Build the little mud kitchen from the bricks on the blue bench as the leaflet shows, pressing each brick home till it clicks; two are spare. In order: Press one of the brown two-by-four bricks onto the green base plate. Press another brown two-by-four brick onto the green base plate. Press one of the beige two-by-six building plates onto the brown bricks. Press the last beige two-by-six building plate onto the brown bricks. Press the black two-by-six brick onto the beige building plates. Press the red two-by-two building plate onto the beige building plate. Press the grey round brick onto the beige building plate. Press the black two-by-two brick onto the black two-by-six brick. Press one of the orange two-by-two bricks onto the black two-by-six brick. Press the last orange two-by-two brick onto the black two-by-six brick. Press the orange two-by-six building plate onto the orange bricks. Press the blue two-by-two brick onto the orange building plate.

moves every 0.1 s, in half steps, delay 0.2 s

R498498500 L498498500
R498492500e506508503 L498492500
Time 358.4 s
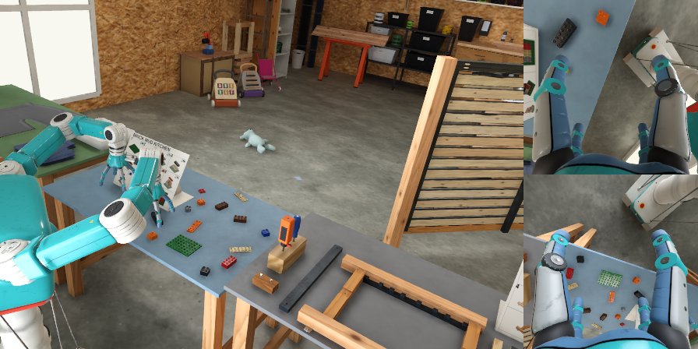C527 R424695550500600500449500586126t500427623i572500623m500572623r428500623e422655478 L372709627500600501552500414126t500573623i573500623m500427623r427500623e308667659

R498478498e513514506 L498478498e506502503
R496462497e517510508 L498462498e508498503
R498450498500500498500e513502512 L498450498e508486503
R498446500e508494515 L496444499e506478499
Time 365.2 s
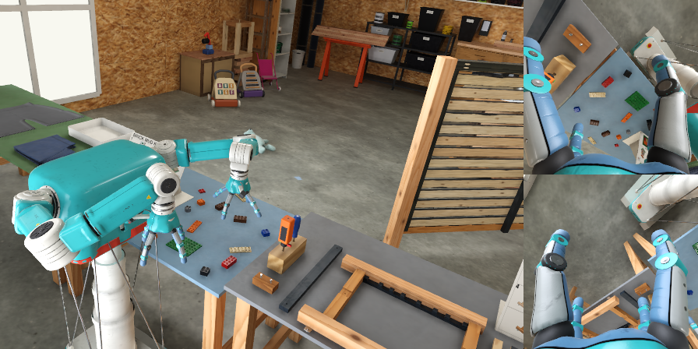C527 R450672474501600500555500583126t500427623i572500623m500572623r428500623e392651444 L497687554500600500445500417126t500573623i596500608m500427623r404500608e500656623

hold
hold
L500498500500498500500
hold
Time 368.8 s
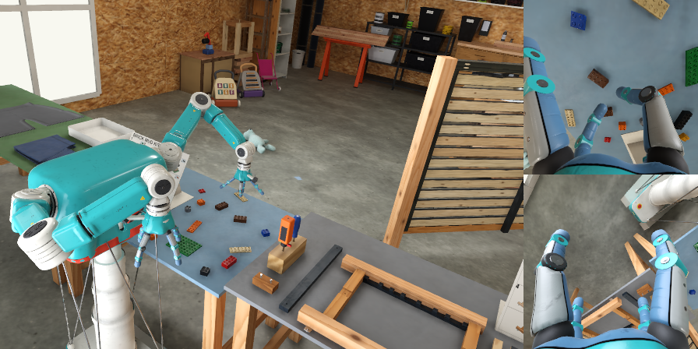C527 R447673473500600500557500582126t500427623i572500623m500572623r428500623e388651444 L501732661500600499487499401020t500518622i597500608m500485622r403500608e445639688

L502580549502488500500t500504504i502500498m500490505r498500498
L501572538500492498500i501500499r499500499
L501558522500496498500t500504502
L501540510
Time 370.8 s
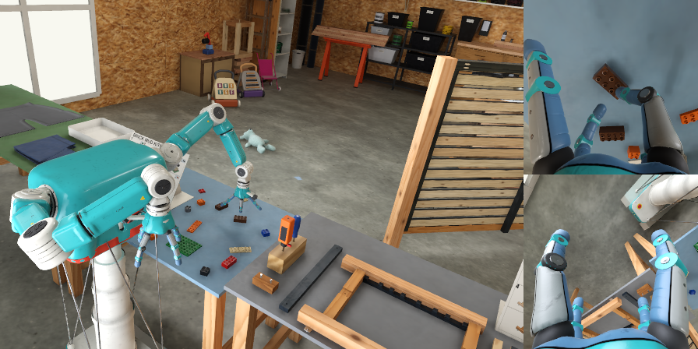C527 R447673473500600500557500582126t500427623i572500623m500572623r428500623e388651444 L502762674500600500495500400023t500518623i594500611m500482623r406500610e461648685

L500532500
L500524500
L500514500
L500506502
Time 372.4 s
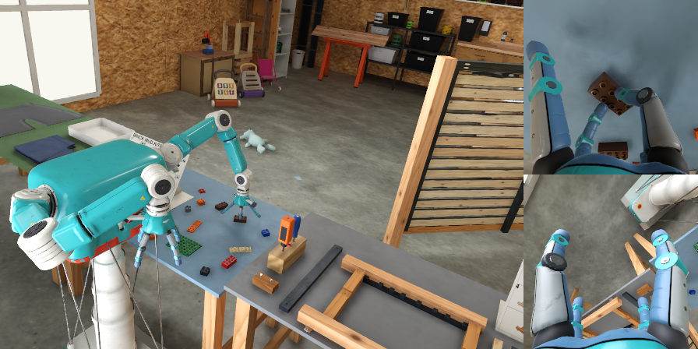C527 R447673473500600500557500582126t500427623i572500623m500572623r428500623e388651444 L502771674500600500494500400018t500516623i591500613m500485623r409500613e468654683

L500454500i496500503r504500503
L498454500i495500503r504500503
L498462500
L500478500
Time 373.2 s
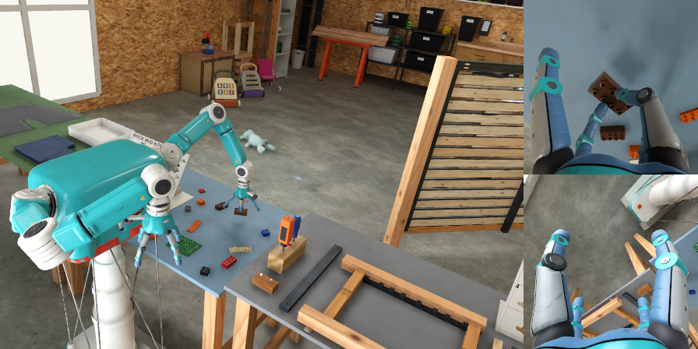C527 R447673473500600500557500582126t500427623i572500623m500572623r428500623e388651444 L502760674500600500494500400018t500517623i583500619m500485623r415500618e461648685

Li497500501 B493500502
B480500505
Li497500501 B467500508
B456500509
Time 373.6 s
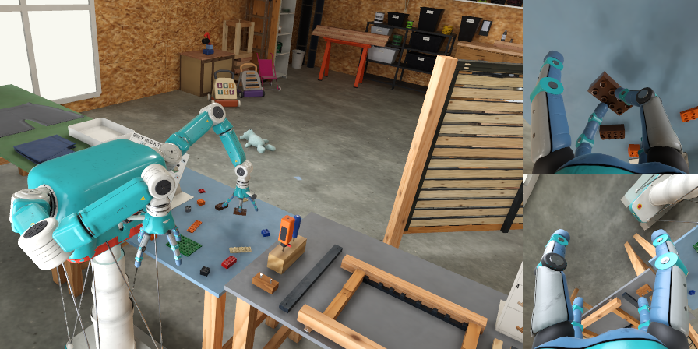C527 R447673474500600500557500582126t500427623i572500623m500572623r428500623e388651445 L500761676500600500495500400018t500517623i578500621m500485623r415500618e459648686

B447500512
B442500515
B440501517
R496496501 L498496502 B442501518
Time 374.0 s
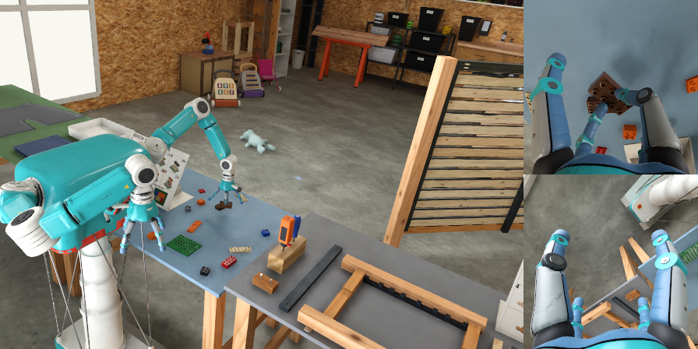C527 R432673487500600500554500584126t500427623i572500623m500572623r428500623e375651455 L479761690500600500497500400018t500517623i576500621m500485623r415500618e441648698

B448501519
B458501518
B470501515
B483501512
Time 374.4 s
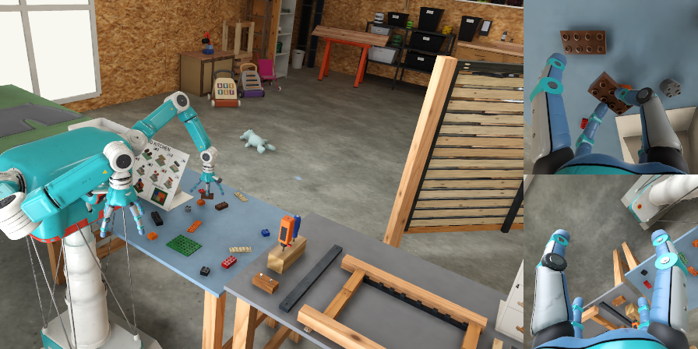C527 R413672503501600500552500586126t500427623i572500623m500572623r428500623e359651468 L455760707500600500501500400018t500517623i576500621m500485623r415500618e416648714

hold
hold
hold
hold
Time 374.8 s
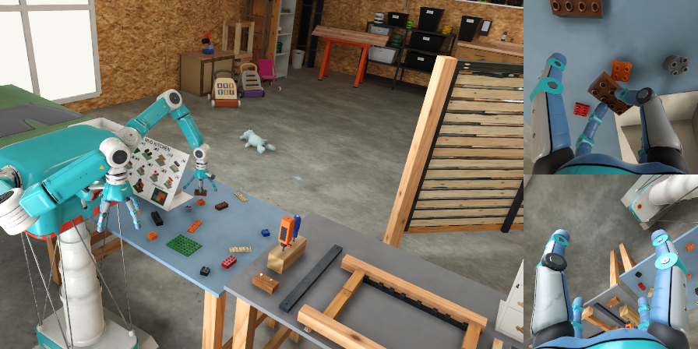C527 R411673507500600500550500587126t500427623i572500623m500572623r428500623e355651473 L448760713500600500503500400018t500517623i576500621m500485623r415500618e406648720

hold
hold
hold
hold
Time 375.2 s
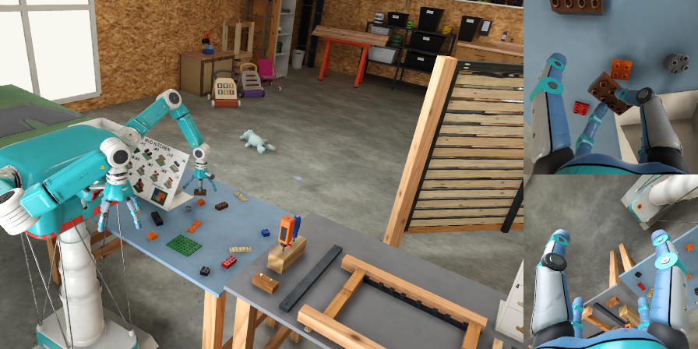C527 R411672508500600500549500587126t500427623i572500623m500572623r428500623e355651474 L447760713500600500503500400018t500517623i576500621m500485623r415500618e405648720

hold
L502498498 B500500500
L514496488500496500500
L529492476500492500500
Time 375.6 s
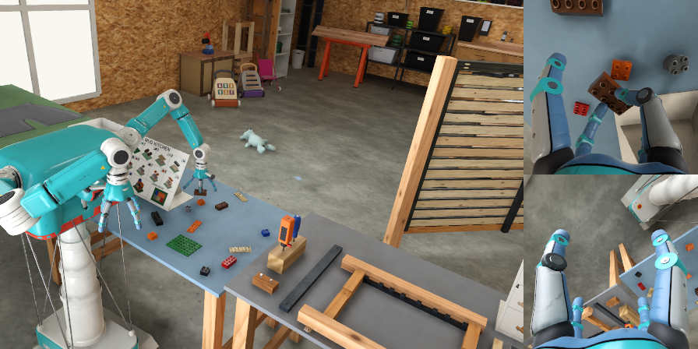C527 R411672507500600500549500587126t500427623i572500623m500572623r428500623e355651473 L447760713500600500503500400018t500517623i576500621m500485623r415500618e405648720

L545490462500486500500
L561490450500482500500
L569488436500480500500
L572488429500478500500
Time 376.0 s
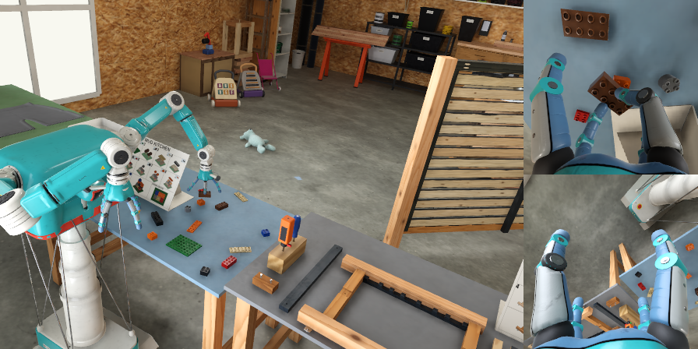C527 R411672507500600500549500587126t500427623i572500623m500572623r428500623e355651473 L455759706500600500511500401018t500517623i576500621m500485623r415500618e409650719

L571488423500476500500
L565490420500476500500
L558490415500478498500
L551492408500478498500
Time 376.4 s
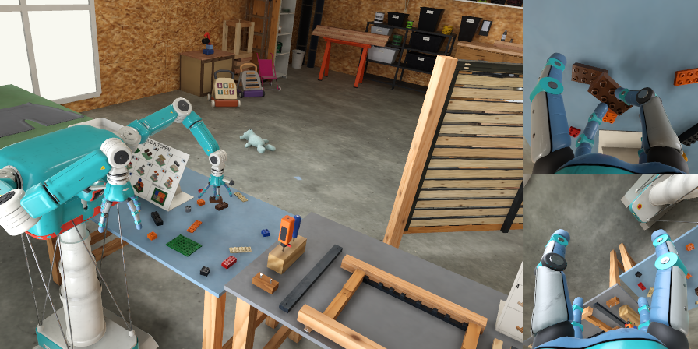C527 R411673507500600500549500587126t500427623i572500623m500572623r428500623e355651473 L471757691500600500528500404018t500517623i576500621m500485623r415500618e419656715

L539494404500476500500e552524454
L527496401500476500500e549518452
L511496399500478498500e545516451
L495498399500478498500
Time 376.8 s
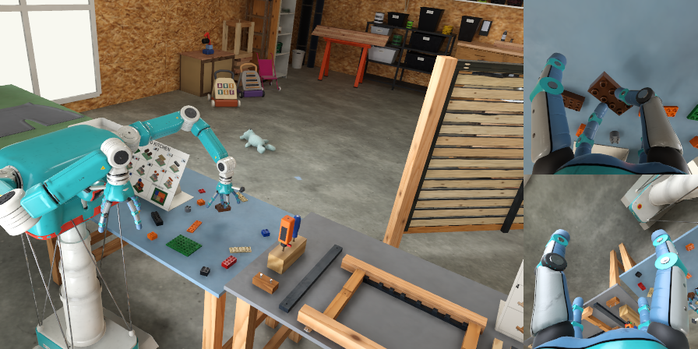C527 R411673507500600500549500587126t500427623i572500623m500572623r428500623e355651473 L481757671500600500544500410018t500517623i576500621m500485623r415500618e430662707

L481500399500476500500
L469502401500476500500
L456504405500476500500
L445504410500476500500
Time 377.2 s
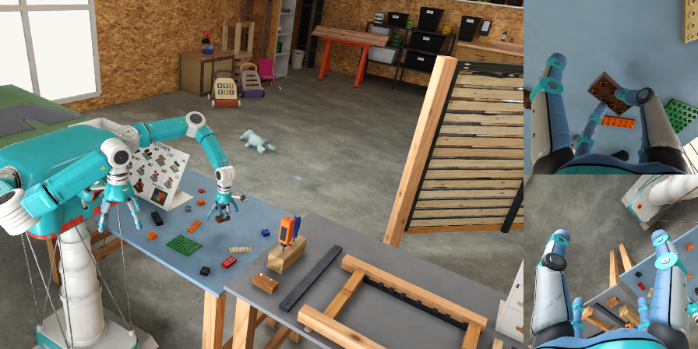C527 R411673507500600500549500587126t500427623i572500623m500572623r428500623e355651473 L480757648501600501559500419018t500517623i576500621m500485623r415500618e439666697

L437506415500476500500
L432508420500478500500
L427508426500476500500e523510451
L426508432500476500500e521512448
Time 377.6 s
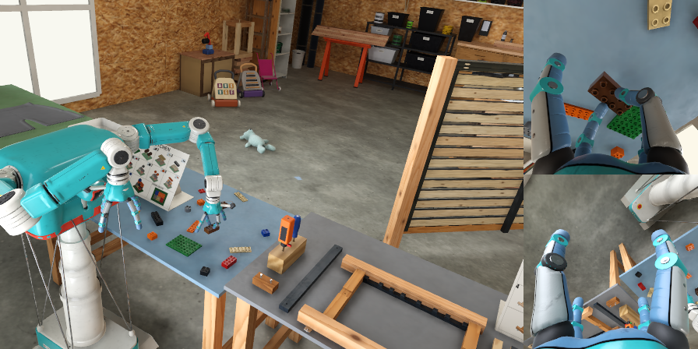C527 R411673507500600500549500587126t500427623i572500623m500572623r428500623e355651473 L468759629501600501572500431018t500517623i576500621m500485623r415500618e444669688

L431510440500480500500
L440512452500482500500
L458516468500488500500
L476518481500494500500
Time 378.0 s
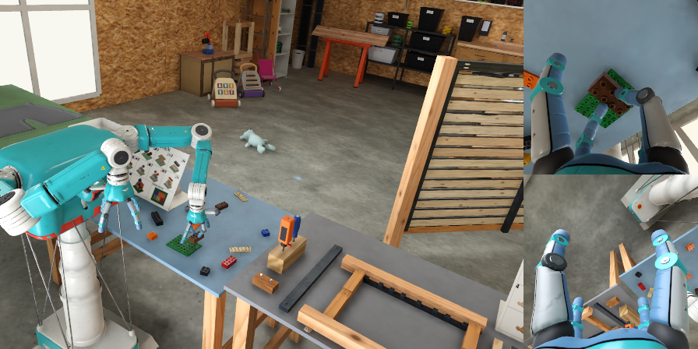C527 R411673507500600500549500587126t500427623i572500623m500572623r428500623e355651473 L455761615501600501581500442018t500517623i576500621m500485623r415500618e449672678

L489510492
L496502499
hold
hold
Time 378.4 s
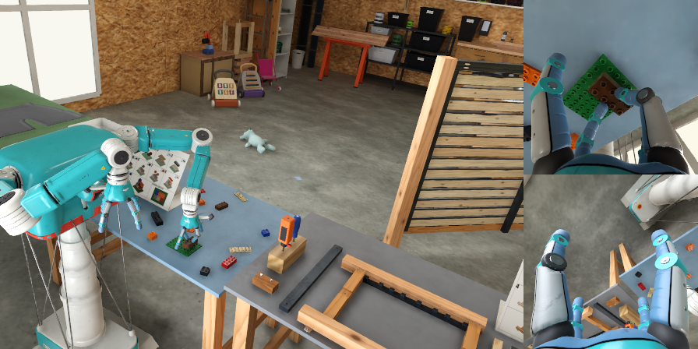C527 R411673507500600500549500587126t500427623i572500623m500572623r428500623e355651473 L449765610501600501585500447018t500517623i576500621m500485623r415500618e450676673

L496504501500500498500
L494510503501502496500
L493512505501502496500
L497512504
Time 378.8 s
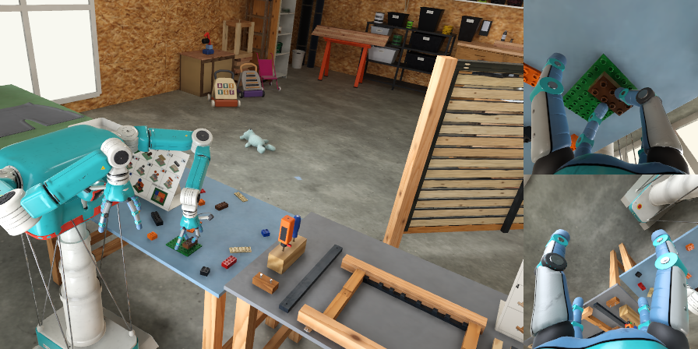C527 R411673507500600500549500587126t500427623i572500623m500572623r428500623e355651473 L449766610502600501585499447018t500517623i576500621m500485623r415500618e450676673

L500510502
L500508502
hold
hold
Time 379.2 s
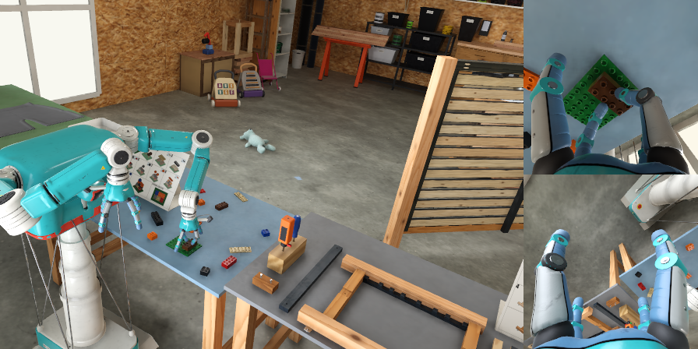C527 R411673507500600500549500587126t500427623i572500623m500572623r428500623e355651473 L449768611503600502584498446018t500517623i576500621m500485623r415500618e450678673

hold
L498496500
L498492500
L498492500
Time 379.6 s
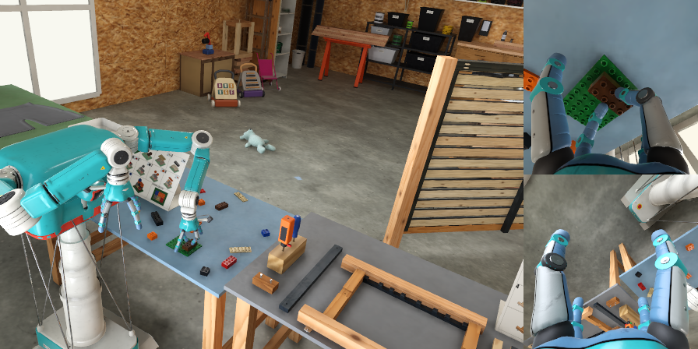C527 R411673507500600500549500587126t500427623i572500623m500572623r428500623e355651473 L449769611503600502584498446018t500517623i576500621m500485623r415500618e450678673

L498496502
L498500502
L498504502
hold
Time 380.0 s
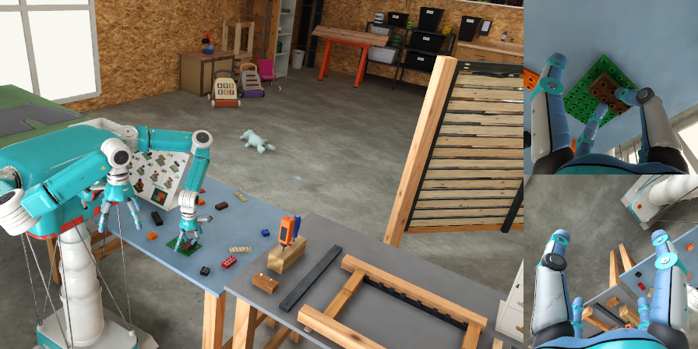C527 R411673507500600500549500587126t500427623i572500623m500572623r428500623e355651473 L448768611503600502584498446018t500517623i576500621m500485623r415500618e450678673

L498500500
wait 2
L498510502
L497522504
L496530503
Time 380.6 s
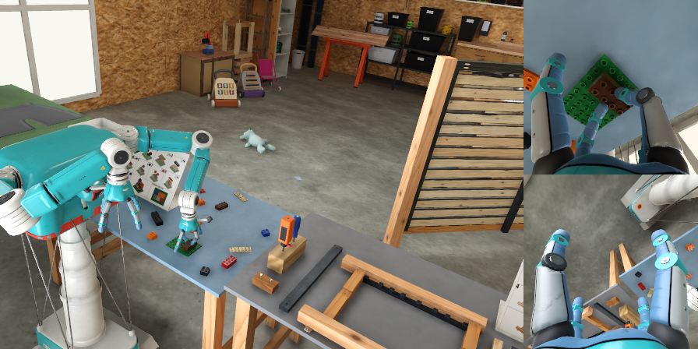C527 R411673507500600500549500587126t500427623i572500623m500572623r428500623e355651473 L448769611503600502584498446018t500517623i576500621m500485623r415500618e450679673

L497534506500500500500
hold
hold
L496530503
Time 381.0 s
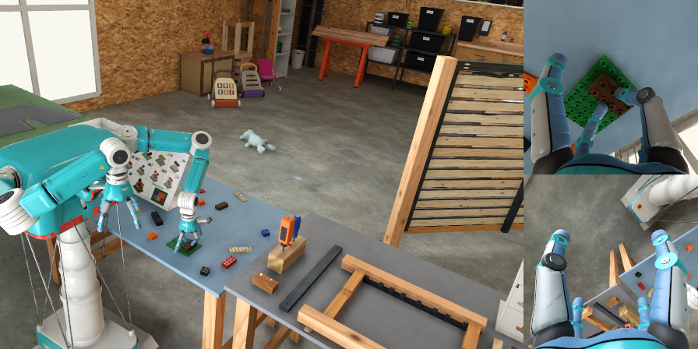C527 R411672508501600500549500587126t500427623i572500623m500572623r428500623e355651473 L448770611505600501584496446019t500517623i576500621m500484622r415500618e450680673

hold
hold
L498514502t500492497i501500500m500512496r499500499
L498500500t500496498i509500496m500506498r496500497
L500498500t500499500i515500491m500499501r490500493
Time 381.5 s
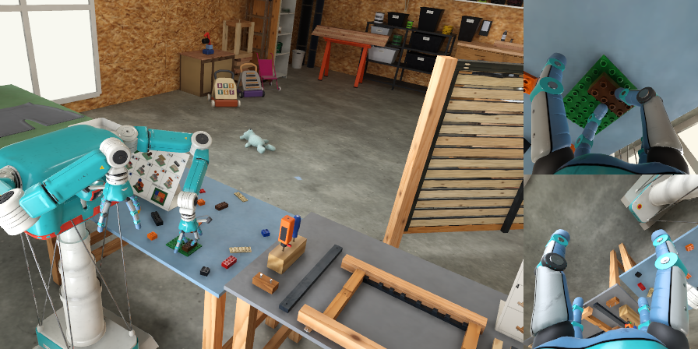C527 R411672508501600500549500587126t500427623i572500623m500572623r428500623e355651473 L448770611505600501584496446019t500517623i576500621m500485622r415500618e450680673

L500494500t500501500i512500493m500497501
L498484500t500502501i511500492m500497501
L498472500i509500493
L500462500t500501500
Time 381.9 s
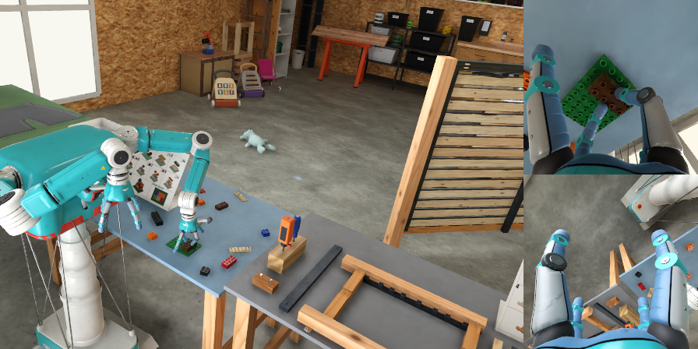C527 R411672507500600500549500587126t500427623i572500623m500572623r428500623e355651473 L448769611504600501584498446020t500517623i589500614m500484623r410500614e450679673

L498460502r497500497e500474502
L498474502r497500497
hold
Lr494500495
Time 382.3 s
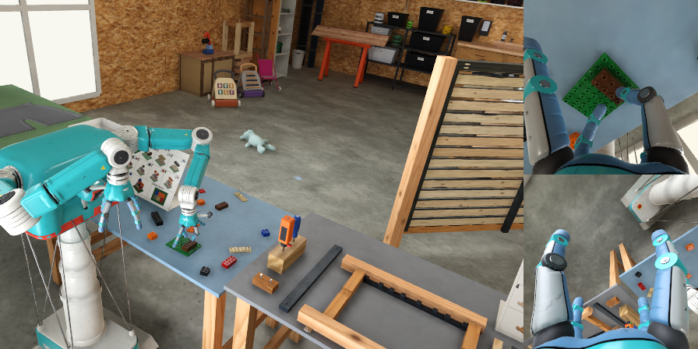C527 R411672507500600500549500587126t500427623i572500623m500572623r428500623e355651473 L448762611504600501584497446023t500518623i596500609m500482623r408500612e450675674

hold
L499496504
L504490517500502500500r498500498
L511484536
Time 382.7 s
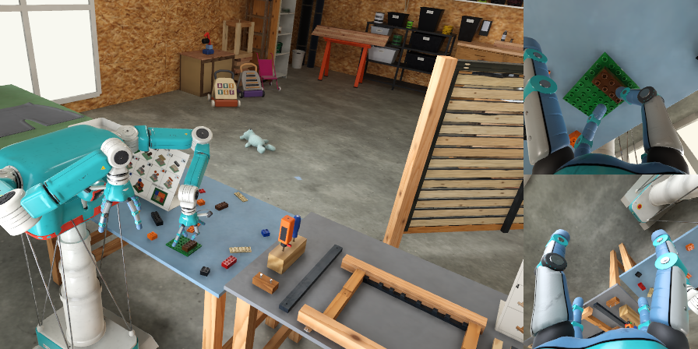C527 R411673507500600500549500587126t500427623i572500623m500572623r428500623e355651473 L448762611504600501584497446023t500518623i596500609m500482623r405500609e450674674

L517478555500504500500
L521474571500506500500
L525472584500506502500r498500498
L528472592500506502500
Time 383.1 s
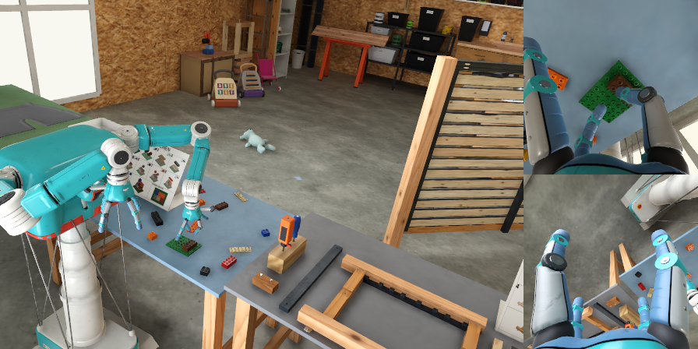C527 R411673507500600500549500587126t500427623i572500623m500572623r428500623e355651473 L451759620504600501583498444023t500518623i596500609m500482623r405500610e448671681

L530474597500506502500
L530478597500506502500
L531482599500506500500
L531486599500506500500
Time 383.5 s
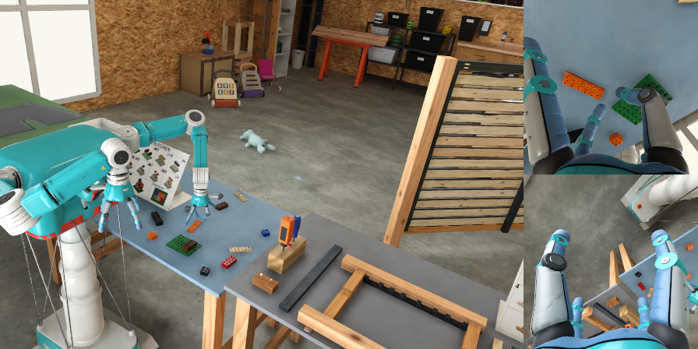C527 R411672507500600500549500587126t500427623i572500623m500572623r428500623e355651473 L458753640503600501580499440023t500518623i596500609m500482623r406500610e438664697

L531490599500506502500
L531494599500506502500
L531496599500506500500
L532498597498506500500
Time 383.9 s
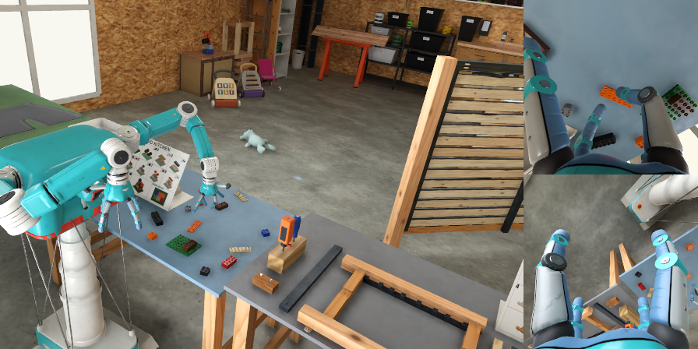C527 R411672507500600500549500587126t500427623i572500623m500572623r428500623e355651473 L464751662501600501577499437023t500518623i596500609m500482623r406500610e427658709

L532502597500506500500
L530506597500506500500
L527508586500506500500
L523508574500504500500
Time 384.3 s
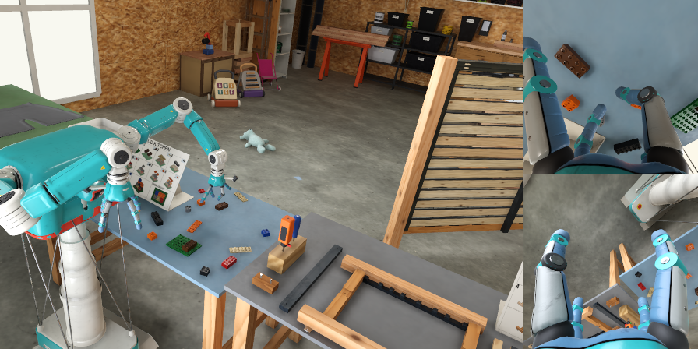C527 R411672507500600500549500587126t500427623i572500623m500572623r428500623e355651473 L471751683501600500575500433023t500518623i596500609m500482623r406500610e421656714

L519512557500504500500
L514520544
L508526527500502500500
L502526514e517512490
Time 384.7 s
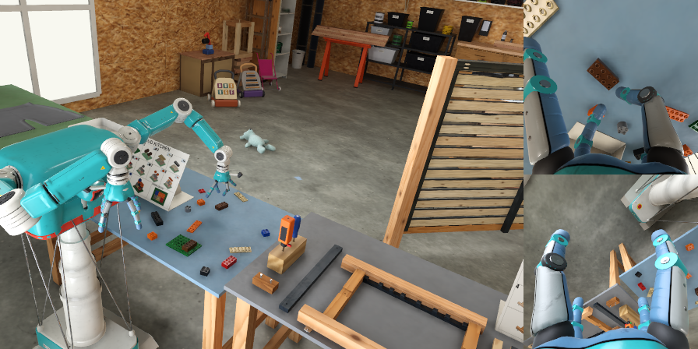C527 R411672507500600500549500587126t500427623i572500623m500572623r428500623e355651473 L476754698500600500572500431023t500518623i596500609m500482623r406500610e420656714

L499516506
hold
hold
L500496500
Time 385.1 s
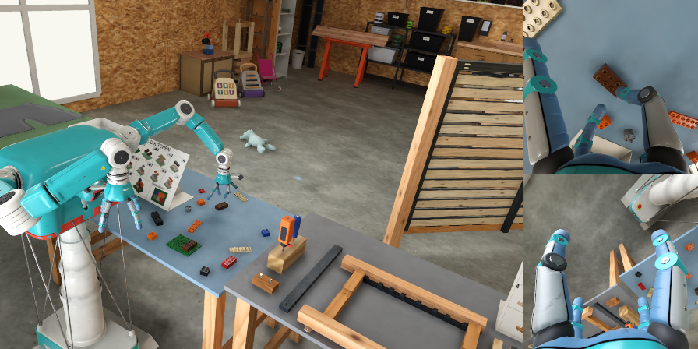C527 R411673507500600500549500587126t500427623i572500623m500572623r428500623e355651473 L476759701500600500572500431023t500518623i596500609m500482623r406500610e422658713

L500500500
L500516500
L500534502500502500500
L500544502500504500500
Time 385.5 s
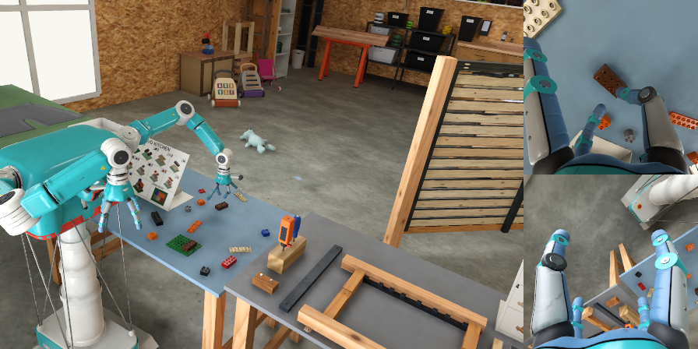C527 R411673507500600500549500587126t500427623i572500623m500572623r428500623e355651473 L476760701500600500572500431023t500518623i596500609m500482623r406500610e422659713

L500546500
L498536500
L498522502
hold
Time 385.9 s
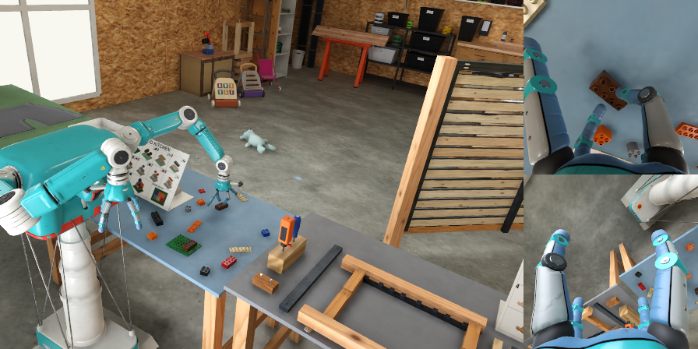C527 R411673507500600500549500587126t500427623i572500623m500572623r428500623e355651473 L477770701500600500571500429023t500518623i596500609m500482623r406500610e426663711

L498500500
Lt500497500m500504500r498500498
Lt500496500m500505500
Lm500501500
